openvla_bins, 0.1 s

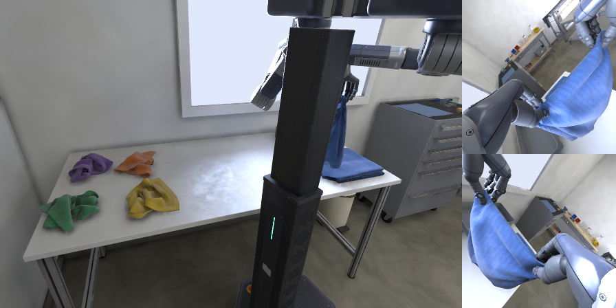R 469 -236 1087, 8 84 54, 73 -41 54, 3, tips 10 33 124, 22 51 126, 4 52 127, -12 47 122, -28 48 109. L 400 -328 1259, 11 88 45, -99 10 4, 0, tips 23 -36 125, 22 -53 127, 5 -49 126, -11 -43 120, -27 -49 109. Base. Camera 1491, 4 -89 -46

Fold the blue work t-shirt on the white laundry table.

128 128 128 128 128 128 0 128 128 128 128 128 128 128 128 128 128 128 128 128 128 128 128 128 128 128 128 128 0 128 128 128 128 128 128 128 128 128 128 128 128 128 128 128 128 128 128
